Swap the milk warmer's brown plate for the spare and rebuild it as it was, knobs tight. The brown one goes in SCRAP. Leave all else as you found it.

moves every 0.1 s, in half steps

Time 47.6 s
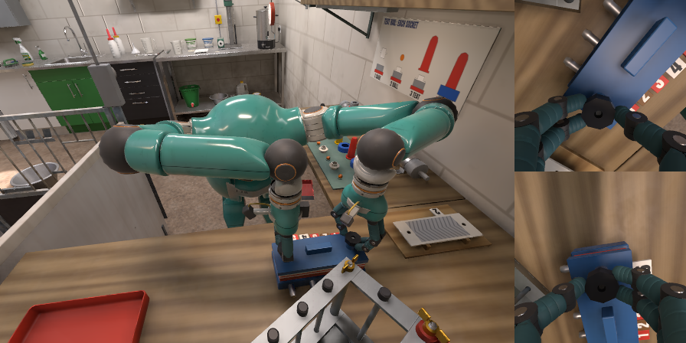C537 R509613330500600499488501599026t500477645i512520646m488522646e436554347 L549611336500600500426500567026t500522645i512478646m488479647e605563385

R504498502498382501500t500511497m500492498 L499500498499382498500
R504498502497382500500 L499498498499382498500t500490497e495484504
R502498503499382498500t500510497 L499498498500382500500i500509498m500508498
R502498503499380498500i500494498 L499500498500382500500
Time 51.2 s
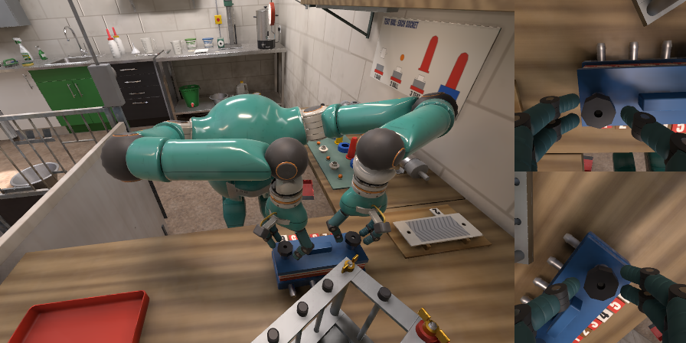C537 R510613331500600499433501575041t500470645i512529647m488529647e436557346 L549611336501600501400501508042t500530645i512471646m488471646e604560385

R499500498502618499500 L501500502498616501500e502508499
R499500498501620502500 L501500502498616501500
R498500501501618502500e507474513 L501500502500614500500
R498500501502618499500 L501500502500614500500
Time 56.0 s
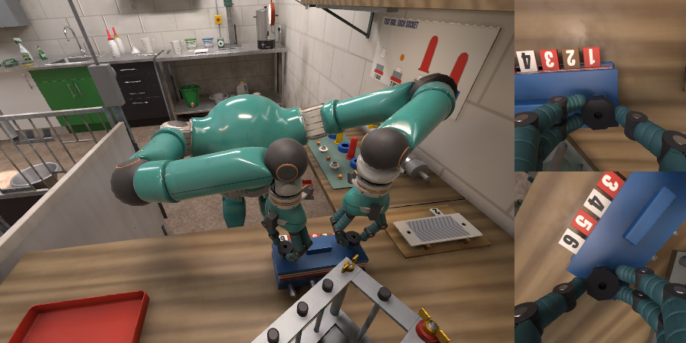C537 R509612331500600501571501429028t500478645i512524647m488523647e437570342 L550611336499600500600501500028t500523645i512478646m488476647e603551390

R500498503500572500500t500496500i500502500m500503500 L499500498500572500500t500503500i500497500m500497500
R501500502501600502500t500495500i500503500m500504500 L499500498498598501500t500504500i500496500m500496500
R502500499503612500500t500495501i500505500m500505500 L499500498498612501500t500506500i500495500m500496500e502508496
R502500499502618499500i500503500 L499500498500618500500
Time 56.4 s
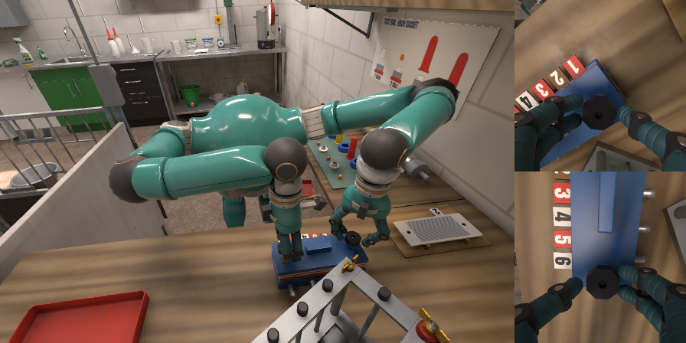C537 R509612331500600501510501401037t500472645i512527647m488527647e436568342 L550611335499600500578501437037t500528645i512474646m488472647e603553389

R503500500500618500500t500498500 L499500498500618500500t500503500
R503500500503618500500e499480506 L499500498500618500500
R503500500503618500500t500499500 L499500498498618501500i500499500e499508496
R499500498501620502500t500499500 L498500501501618502500
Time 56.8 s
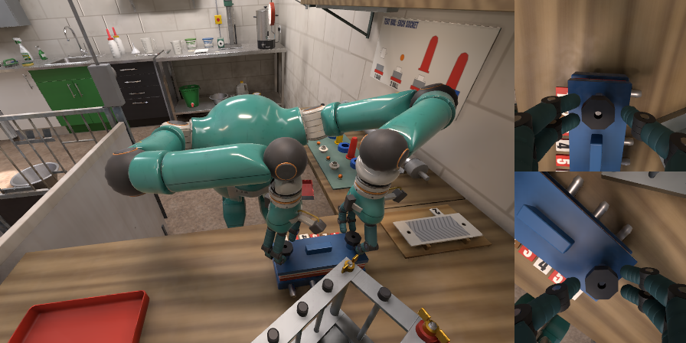C537 R510612331501600501429501430041t500470645i512529647m488529647e436564343 L550611335500600500501500400042t500530645i512472646m488471647e603556387

R500500497500618500500 L497498502500618500500
R502500499502618499500 L498500501500618500500
R502500499502620499500 L498502501500620500500e502508496
R499500498503618500500 L498500501500618503500
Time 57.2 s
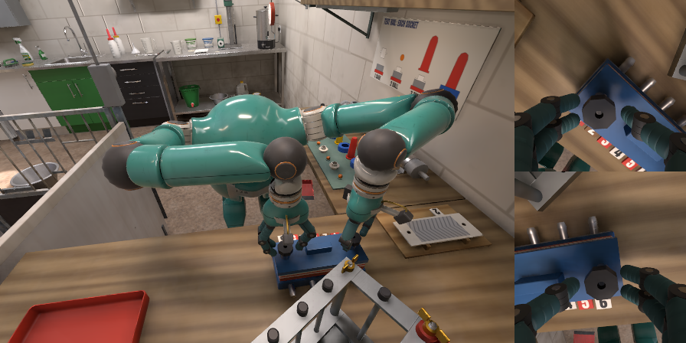C537 R510612331501600499401501511042t500470646i512529647m488529647e436560344 L549611335501600501423501437042t500530645i512471646m488471647e604558386

R499500498503618500500 L498498501500618503500
R499500498501618502500 L501502502500618500500e503512498
R499498498501618502500 L500500503500618500500
R499500498502618499500e503474510 L500500503500618500500
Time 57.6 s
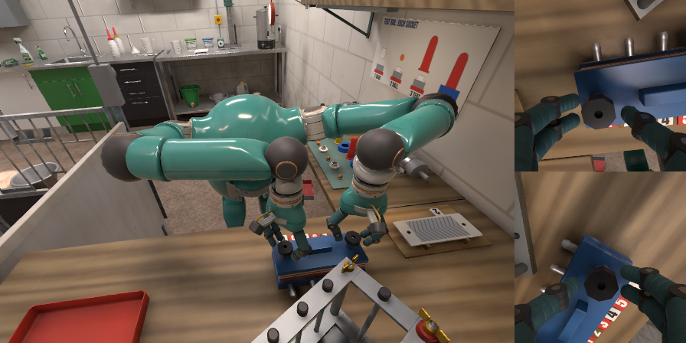C537 R509612331500600499446501584042t500470646i512529647m488529647e436557346 L549611336501600500402501520042t500530645i512471646m488471647e605561385

R499500498502618499500 L501500502500618500500
R498500501501618502500 L501500502501618502500e503506500
R498500501501620502500 L501500502501620502500
R498500501502618499500 L503500500498618501500
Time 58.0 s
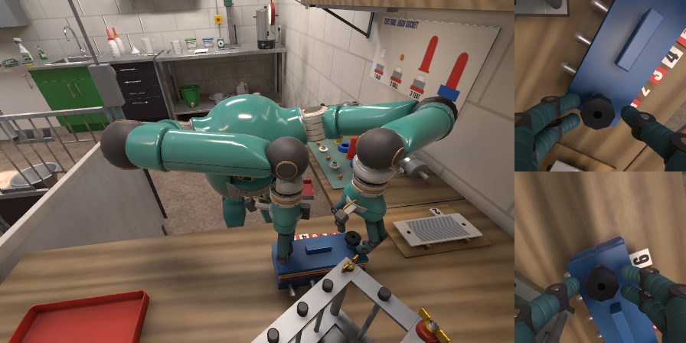C537 R509612331499600499532502595042t500470646i512529647m488529647e437551348 L549611336501600500454500589042t500530645i512471646m488471647e605563385

R498500501502616499500 L503500500498616501500
R498500501503606500500 L502500499500606500500e502506499
R500500500501592502500t500504500i500495500m500495500 L500500500500592500500t500496500i500504500m500505500
R500500500500558500500t500512500i500487500m500487500 L500500500500558500500t500488500i500511500m500512500
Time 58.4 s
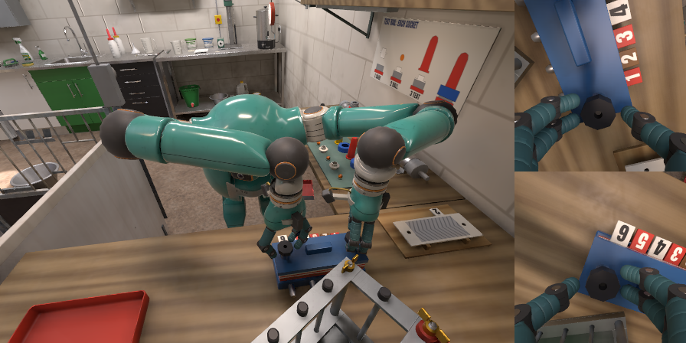C537 R509612331498600500590501544040t500470646i512528647m488528647e438547350 L550611336500600499531501595041t500530645i512472646m488472647e606565385

R500500500500524500500t500512500m500487500 L500500500500524500500t500488500i500511500m500512500
R500500500500506500500t500503499i500498499m500498499 L500500500501506502500t500492500m500504500
Rt500502498i500498498m500497497 Lt500499499i500501499m500501499
Rt500507497i500495498m500493497 Lt500495497i500504498m500505497
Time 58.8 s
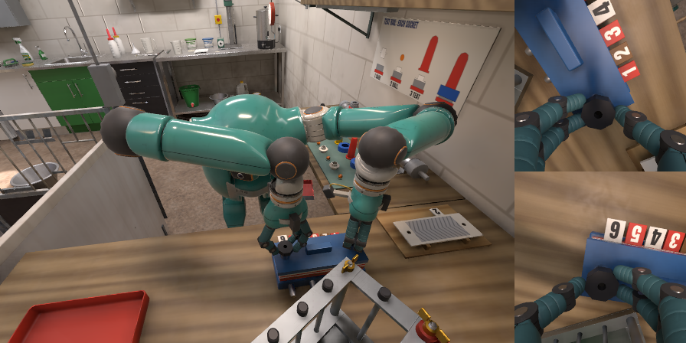C537 R509612331499600500594501534028t500477645i512522647m488523647e438547351 L550611336499600499541501591028t500523646i512477647m488477647e606566385

Rt500510497i500493498m500491497 Lt500492496i500507497m500508497
R499498498500494500500t500509497 L500500500499494498500
R499498498500460500500t500510497i500492498m500490498 L498500501499460498500t500490497i500509498m500510498
R499498498499422498500e496508495 L498498501502424499500
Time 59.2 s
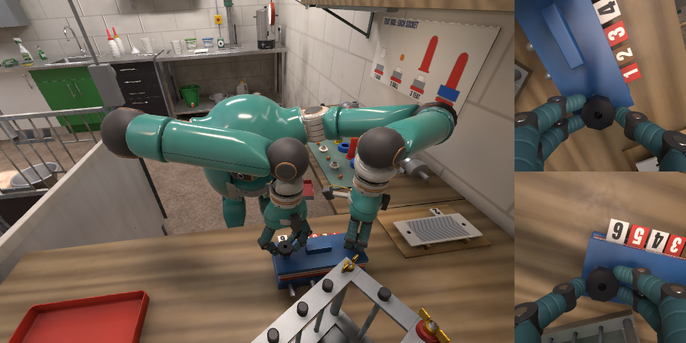C537 R509612331499600500589501545026t500478645i512521646m488522647e438548350 L550611336500600499530501596027t500522645i512477646m488478647e606566385

R502498499499398498500 L498498501502400499500e497486502
R502498499497388500500m500490497 L498498501500388500500m500509497
R502498499497382500500 L497500500500382500500
R502498499498382501500 L497500500500382500500e497488502
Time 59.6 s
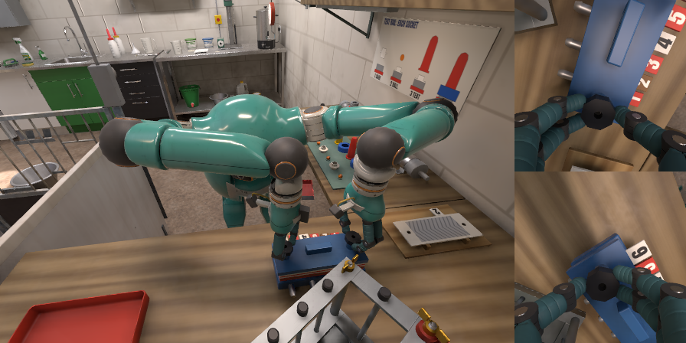C537 R509612330500600499528501596026t500478645i512521647m488522647e436551348 L549611336500600500452501588026t500522645i512477647m488479647e605564385

R503498500498380501500 L497498500500382500500
R501498502497382500500 L499498498502382499500
R501498502499382498500 L499500498502382499500e496488501
R501498502499382498500 L499500498499382498500
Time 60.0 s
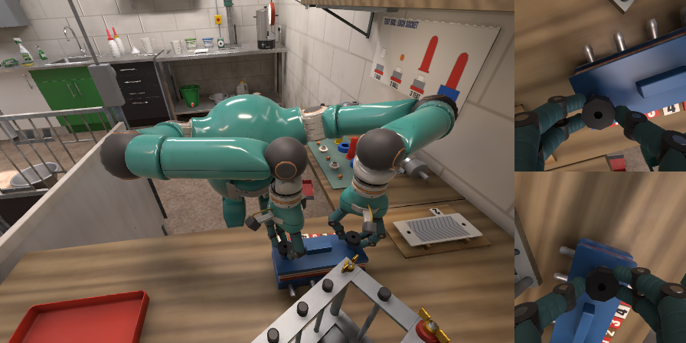C537 R509612330500600499443501582026t500478645i512520647m488522647e436557346 L549611336501600501402501518026t500522645i512478647m488479647e604561385

R501498502497380500500 L500498500499382498500
R502498503497380500500e501514494 L500498500500382500500e496486505
R501498504498382501500 L502500499500382500500
R500498503497382500500 L502498499500382500500
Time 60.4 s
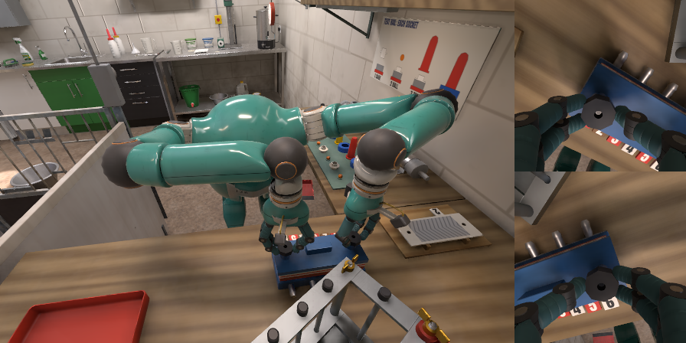C537 R510612331501600499400501507026t500477645i512520646m488522647e436561344 L549611335500600500424501435026t500522645i512478647m488479647e604558386

R500498503499380498500 L502498499500382500500e496484505
R498498504500380500500 L502500499502380499500
R498498504498380501500 L503500500502380499500
R498498504497382500500 L501498502499382498500
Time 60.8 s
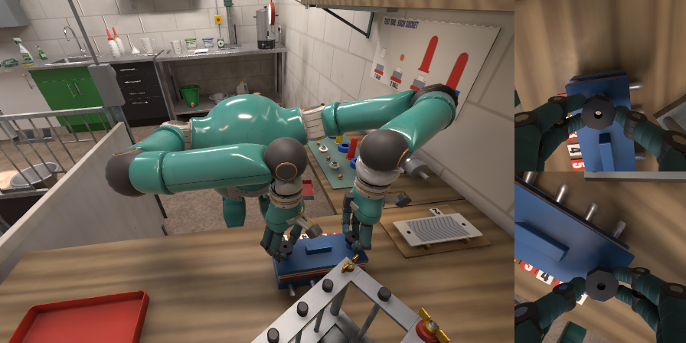C537 R510612331501600500424501435026t500477645i512520646m488522647e436565343 L550611335500600501491501400026t500522645i512478647m488479647e603556387

R497498502499382498500e500510497 L501498502499382498500e499486508
R497498502500382500500 L501500502500384500500
R497498502498380501500 L501498502500382500500
R496498501498382501500 L501498502502382499500e497484507
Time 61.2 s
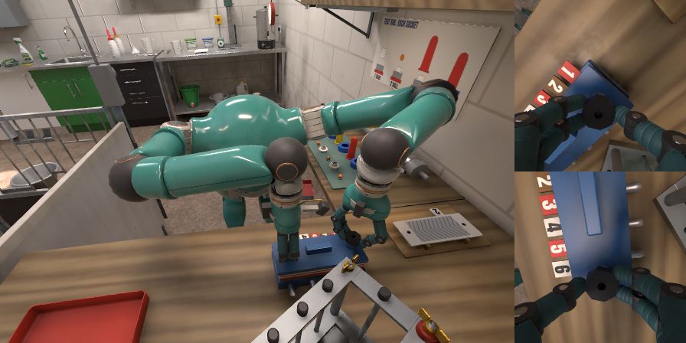C537 R510612331500600501514501401026t500478645i512521647m488522647e437568342 L550611335499600500579500439026t500522645i512478647m488479647e603553389

R496498501500392500500 L500500503502392499500
R496498501500406500500t500508497i500494498m500493498 L500500503500408500500t500493498i500507498m500506498
R496498501498440501500t500503499i500498499m500498499 L501500502500440500500t500497499i500502499m500502499
R496498501498480501500t500499500i500501500m500501500 L501500502500480500500t500501500i500499500m500499500
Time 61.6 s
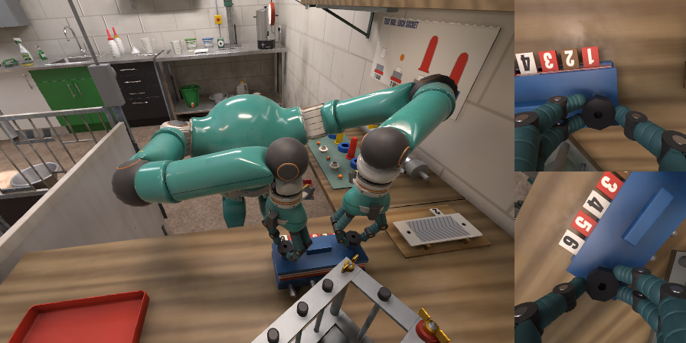C537 R509612331500600502570501429026t500478645i512521647m488522647e437570342 L550611336499600500600501497027t500522645i512478647m488479647e603551389

R497498500500532500500t500497500i500502500m500502500 L500500500500532500500t500502500i500498500m500498500
R499500498502576499500t500496500i500502500m500502500 L500500500500576500500t500503500i500497500m500497500e500504497
R500500500503602500500t500495500i500503500m500503500 L499500498500600500500t500504500i500496500m500496500
R501500502501616502500t500495500i500506499m500504499e496480505 L497498500500612500500t500506500i500496500m500494500
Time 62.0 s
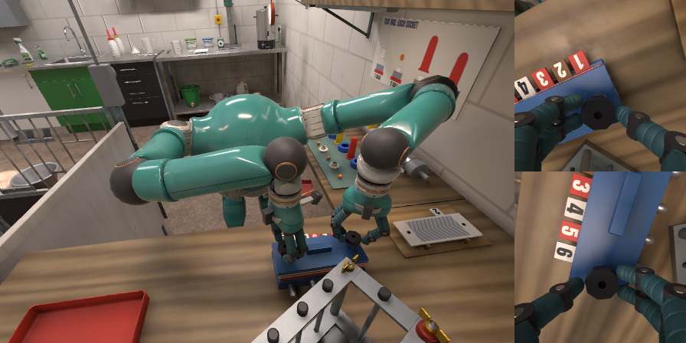C537 R509612331500600502534501406034t500474645i512525647m488526647e437569342 L550611335499600500589501455034t500525645i512474647m488475647e603552389

R501500502501618502500 L499500498500616500500m500496500
R502500499502618499500i500503500m500502500 L499500498500618500500e501510494
R502500499502618499500t500499500 L497500500500616503500
R502500499503618500500 L497500500500618503500
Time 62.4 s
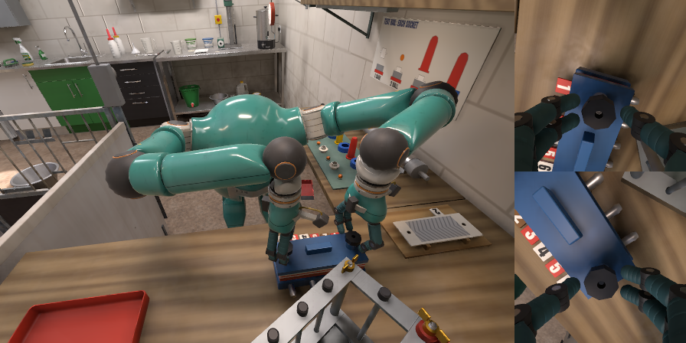C537 R509612331501600501448501414041t500470645i512529647m488529647e436565343 L550611335499600501523501403042t500530645i512471647m488471647e603555387

R502500499503620500500 L500500500500618500500e501510494
R502500499501618502500 L498500501500616500500
R500500500501618502500 L496500501498618501500
R502500499502618499500e499478508 L498500501498618501500e502510496
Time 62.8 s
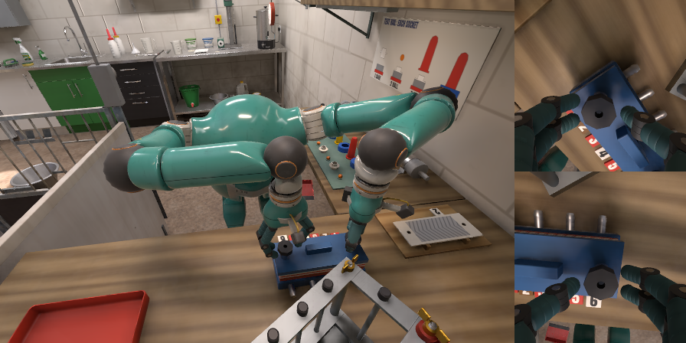C537 R510612331501600500403501476042t500470645i512529647m488529647e436562344 L549611335500600501449501414042t500530645i512471647m488471647e604558386

R500500497502620499500 L500500500500618500500
R499500498501620502500 L498498501500618500500
R499500498501618502500 L500500503501616502500e503510498
R499500498503618500500 L501500502501618502500
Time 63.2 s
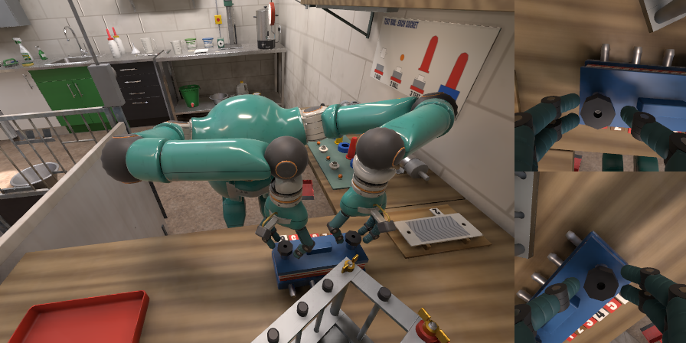C537 R510612331500600499428501569042t500470645i512529647m488529647e436557346 L549611336501600501400501497042t500530645i512471647m488471647e604560385

R499498498502618499500 L501500502498618501500
R497500500500618500500 L501502502498618501500e503506500
R498500501501618502500 L501500502500616500500
R498500501503620500500e507474513 L501498502500618500500
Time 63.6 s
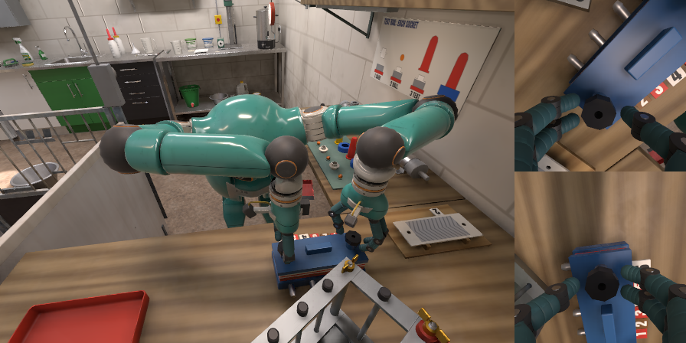C537 R509612331499600499508501600042t500470645i512529647m488529647e436553347 L549610336501600499434501575042t500530645i512471647m488471647e605562385

R500500500502620499500 L501500502501618502500
R498500501502618499500 L501500502501616502500
R498500501503608500500 L503500500500608500500e502506499
R498500501501594502500t500504500i500496500m500495500 L502502499500594500500t500496500i500505500m500505500
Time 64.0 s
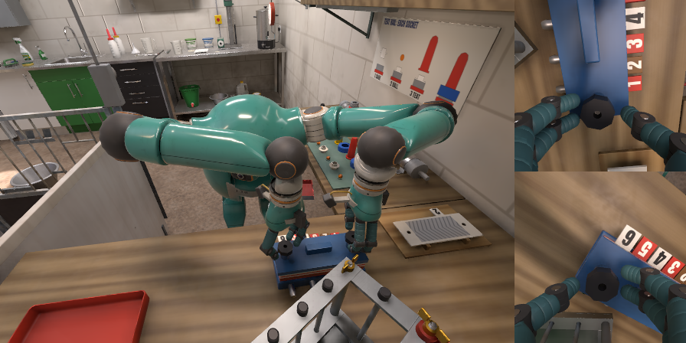C537 R509612331499600500581501559042t500470645i512529647m488529647e437548350 L550611336500600500513500599042t500530645i512471647m488471647e606565385

R500500500500560500500t500512500i500488500m500488500 L502500499498558501500t500488500i500512500m500512500
R500500500500524500500i500488500m500488500 L500500500500524500500t500488500i500513500m500512500
R500500500500506500500t500503500i500498500m500499500 L500500500500508500500t500497500i500502500m500502500
Rt500502498i500498498m500498498 Lt500499498i500502498m500503498
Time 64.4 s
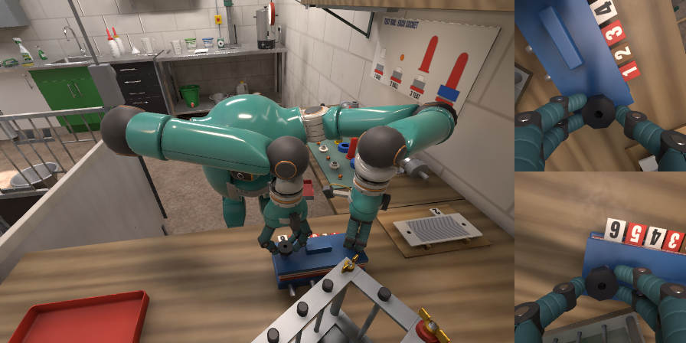C537 R509612331499600500594501534028t500477646i512523648m488522648e438546351 L550610336500600499540501592028t500523646i512478648m488477648e606566384

Rt500506497i500495497m500495497 Lt500494497i500505497m500506497
Rt500509496i500492497m500492497 Lt500491496i500508497m500508497
R500498500500494500500i500493498 L498500501500492500500
R499498498500460500500t500509497i500492498m500492498 L498498501500460500500t500490497i500508498m500509498
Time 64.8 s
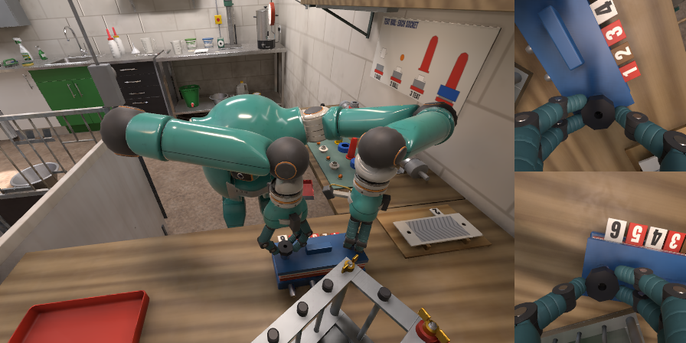C537 R509612331499600500593501536027t500478644i512523646m488522646e438547351 L550611336500600499538501592027t500522644i512479646m488477646e606566385

R499498498500422500500 L498498501500424500500
R500498500499398498500 L498498501502398499500e497486502
R502498499497388500500 L498498501502386499500
R502498499497384500500 L497498500500384500500
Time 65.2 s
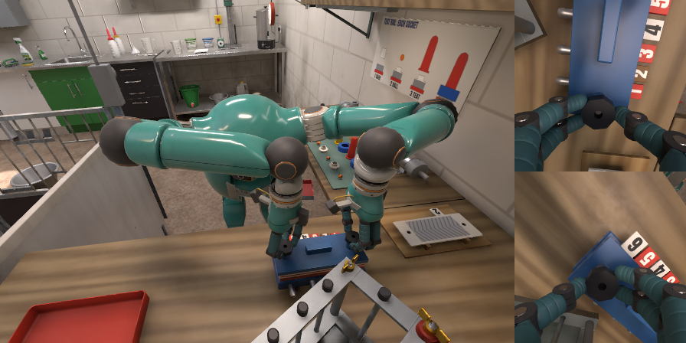C537 R509612330499600499549501587027t500478645i512523646m488522646e437551348 L549611336500600500470500595027t500522645i512479646m488477647e605564385

R502498499498380501500e497518492 L497498500499382498500e497486502
R500498500498380501500 L497498500499382498500
R501498502497382500500 L499498498500382500500
R501498502499382498500 L499498498500382500500e498488504
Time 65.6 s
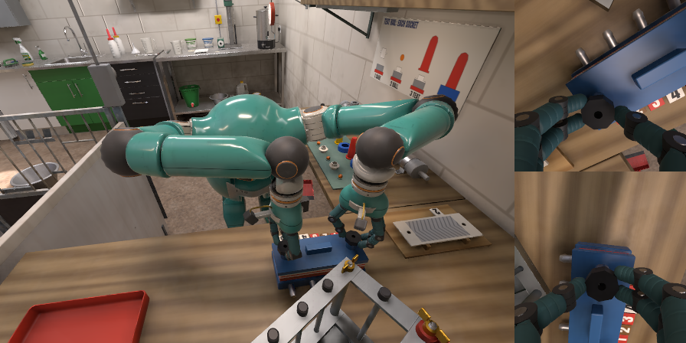C537 R509612330500600499462501592027t500478645i512522646m488521646e436556346 L549611336501600500407501537027t500522645i512479646m488477647e605562385

R501498502499382498500 L499498498500382500500
R501498502497380500500 L499498498500380500500
R501498502497380500500e499512496 L502498499500382500500e496484505
R500498503497382500500 L502498499502382499500
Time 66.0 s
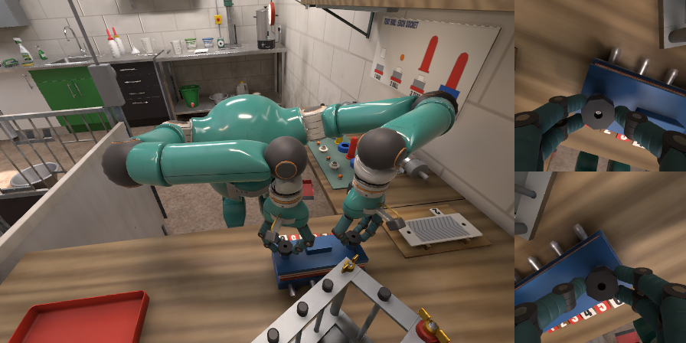C537 R510612331501600499404501528027t500478645i512522646m488521646e436560345 L549611335500600500413500451027t500522645i512479646m488478647e604559386

R500498503497382500500 L502500499502382499500
R500498503500382500500 L502500499499382498500
R500498503500382500500 L502498499499382498500e497484507
R497498502499380498500 L503498500500382500500
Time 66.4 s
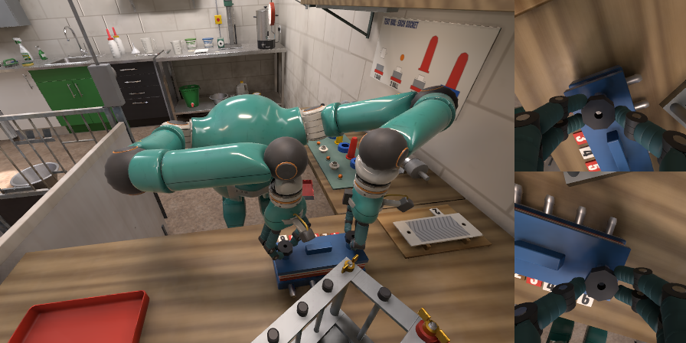C537 R510612331501600501417501444027t500478645i512522646m488521646e436564343 L550610335500600500482500402026t500522645i512479646m488478647e604556387

R497498502497380500500 L501498502500382500500
R497498502497382500500 L501500502502382499500
R497498502498382501500e502508499 L501500502502382499500e495482506
R496498501500382500500 L501498502502382499500
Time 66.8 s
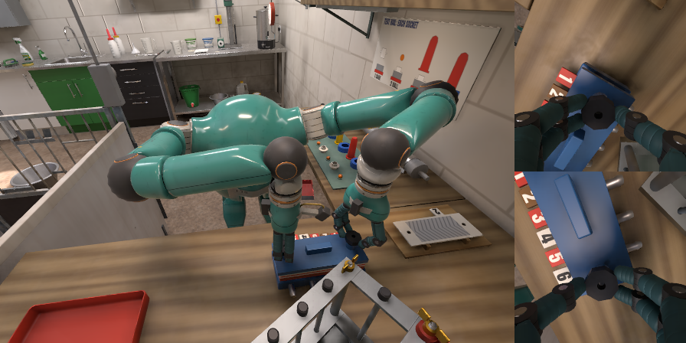C537 R510612331501600501481501402027t500478645i512522646m488521646e436567342 L550611335499600500557501418026t500522645i512479646m488478647e603553388

R496498501500382500500 L501498502500384500500
R497498500497390500500 L501498502500390500500
R497496500497404500500 L501496502500404497500
R497494500500440500500 L500494503502440499500
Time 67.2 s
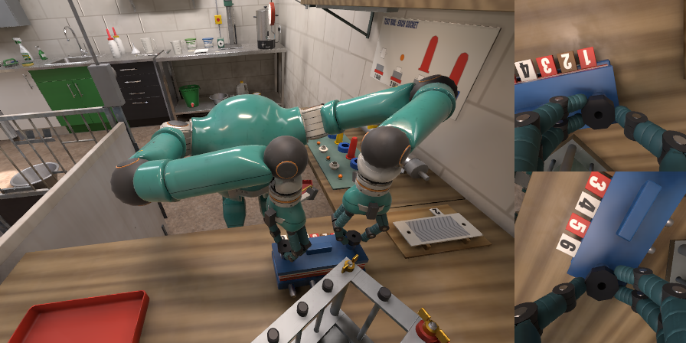C537 R509611331500600501567501426026t500478645i512522646m488521646e437570342 L550610336499600500600500495027t500522645i512479646m488478647e603551389

R497496500501474502500 L500496500500476500500
L500498500500492500500
R498498501
hold
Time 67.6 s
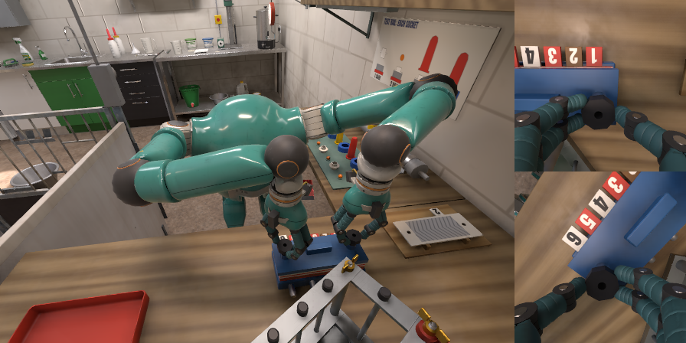C537 R509611331499600501575502434026t500478645i512523646m488521646e438570342 L550610336499600500600501507026t500522645i512479646m488478647e603551389

hold
R498486501e498484504 L500488500e496488505
R498474501e499468508 L500474500e495484506
R500464503500506500500e501458512 L500464503500502500500
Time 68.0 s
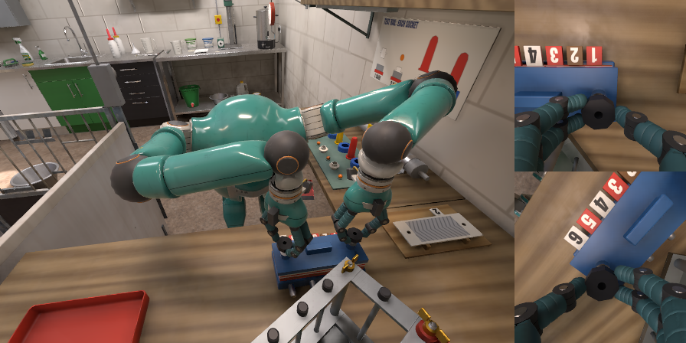C537 R509608331499600501575502434026t500478645i512522646m488521646e437567343 L550607336500600500600500506027t500522645i512479646m488478647e602549390

R505464506500514500500e503468510 L499466506500506500500
R510476517500538500500e506476508 L505476521500524500500
R518490532500564500500 L508488541500548500500
R524498544500590500500 L509496567500574500500
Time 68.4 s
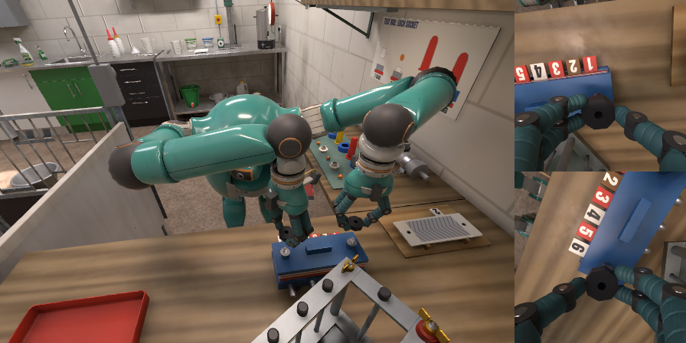C537 R511603335500600501554501416026t500478645i512522646m488521646e439561345 L551602340500600500599500487027t500522645i512479646m488478647e604548394

R530498552503604500500 L512500585501592502500
R530500555503612500500 L514508591501598502500
R530500555503614500500e519468516 L515518585500594500500
R529500553503612500500e521462519 L510538562500570500500
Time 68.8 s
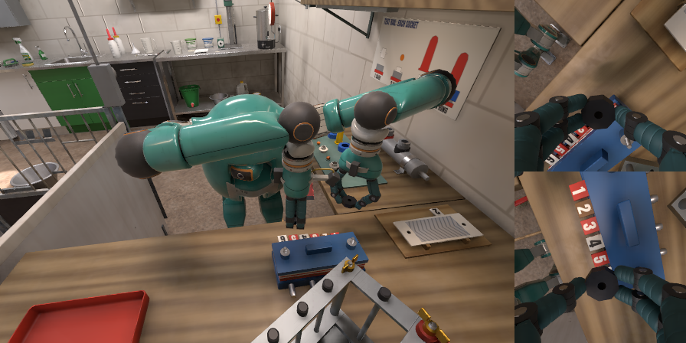C537 R516603345500600501486501401026t500478645i512522646m488521646e443555347 L553603357500600500574500432026t500522645i512479646m488478647e613553404

R530500552501612502500 L505558538501544502500
R530504552500612500500 L503574518501520502500
R528514549502606499500 L502582506
R521532539502586499500 L500580500e501514492
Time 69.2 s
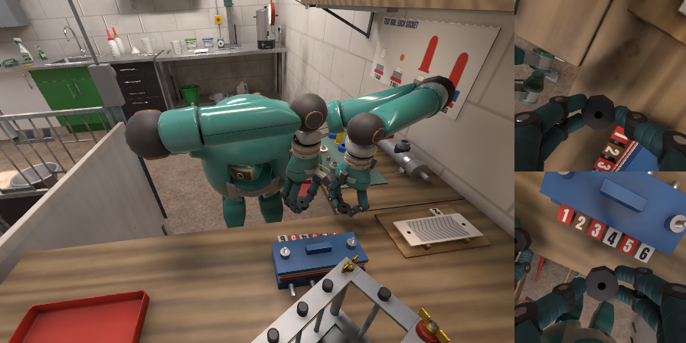C537 R524604358501600500413501451026t500478645i512522646m488521646e448548351 L555619364499600500551500414026t500522645i512479646m488478647e617558407

R514552527503562500500 L500572500
R508572514501532502500 L500554500500500500500
R504584505500510500500 L500536500t500493498i500505499m500507498
R501586502 L500518500t500498499i500502499m500502499
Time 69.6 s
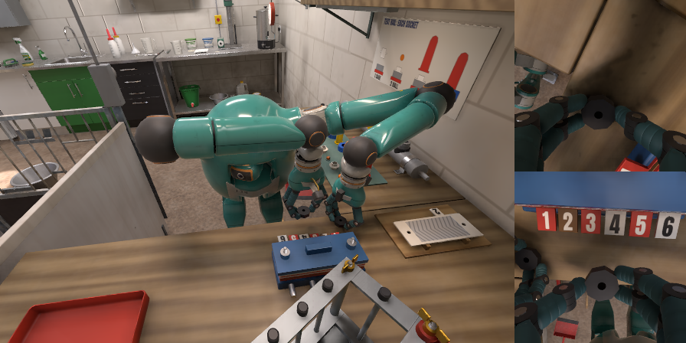C537 R526619362501600500402501478026t500478645i512522646m488521646e452553350 L555631364499600500551501414027t500522645i512479647m488478647e617561405

R500578500 Lt500501500i500499500m500499500
R500560500 Lt500502500i500498500m500498500
R500540500500502500500t500507498i500494498m500495499 L500500500t500503500i500497500m500497500
R500520500t500502500i500498500m500498500 Lt500504500i500496500m500496500
